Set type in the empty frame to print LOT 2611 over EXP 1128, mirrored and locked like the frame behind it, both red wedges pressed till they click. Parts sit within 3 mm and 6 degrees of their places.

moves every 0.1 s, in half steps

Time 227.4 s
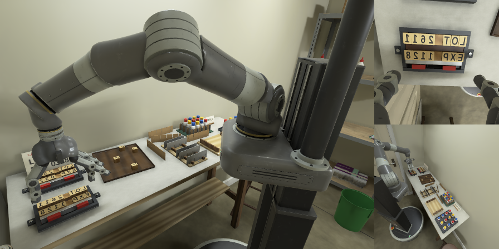C523 R406612385501600501576498565144t500417677i530624657m500584679r470624657e489505352

R537458553498500501500t500485499
R535462550498500501500
R527472538498500501500
R518484523
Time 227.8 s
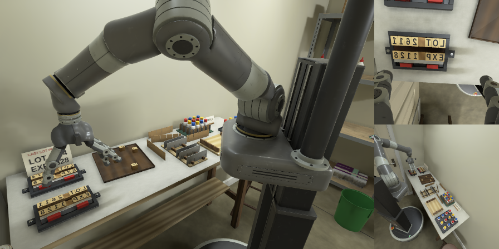C523 R412605394500600500576501565152t500408676i530624657m500591678r470624657e493494355

R508492512
hold
hold
hold
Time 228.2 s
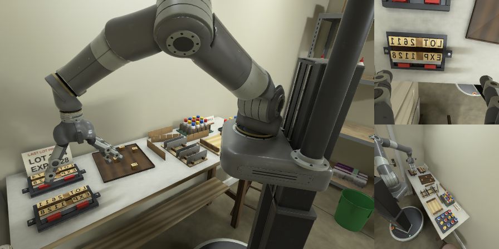C523 R413604395500600500576500565152t500407676i530624657m500591678r470624657e494493356

hold
hold
hold
hold
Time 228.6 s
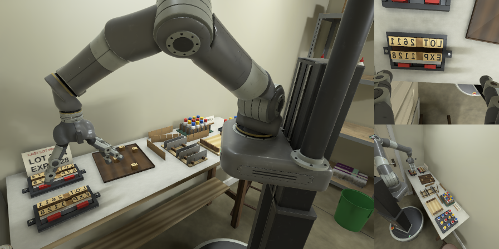C523 R413604395500600500576500565152t500407676i530624657m500591678r470624657e494493356

done
